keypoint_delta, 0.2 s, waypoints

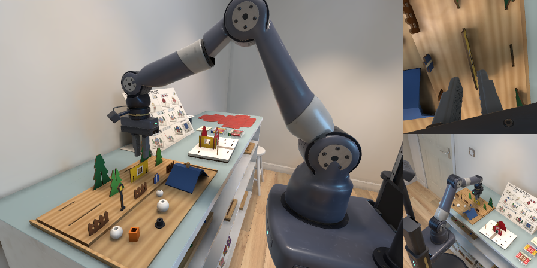R -188 259 594, 0 100 0, -94 0 34, 22. Base. Camera 356, 1 30 95, 100 -3 0

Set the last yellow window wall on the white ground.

R491508490500500498501500503 B500500500
